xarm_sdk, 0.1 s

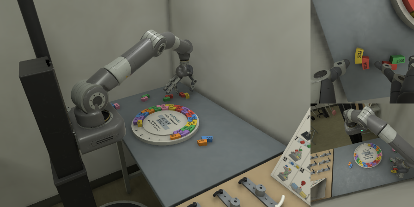R 714 318 54, -3 0 -100, -97 23 3, 72, tips 0 -49 176, 30 125 157, 0 47 178, -30 125 157. Base. Camera -64 -889 720, 37 80 -47, 88 -46 -9
arm.set_servo_cartesian([713.5, 318.2, 54.0, 178.3, -0.2, -103.1])
arm.set_gripper_position(405)
arm.move_thumb(0.0, -49.2, 175.9)
arm.move_index(30.3, 124.7, 156.6)
arm.move_middle(0.0, 46.6, 177.9)
arm.move_ring(-30.3, 124.7, 156.8)
base.move(0.0, 0.0, 0.0)

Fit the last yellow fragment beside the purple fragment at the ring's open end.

arm.set_servo_cartesian([714.6, 319.3, 53.0, 178.6, 0.0, -103.2])
arm.set_gripper_position(402)
arm.move_thumb(0.0, -48.9, 175.9)
arm.move_index(30.3, 124.3, 157.4)
arm.move_middle(0.0, 46.7, 177.9)
arm.move_ring(-30.3, 124.8, 156.7)
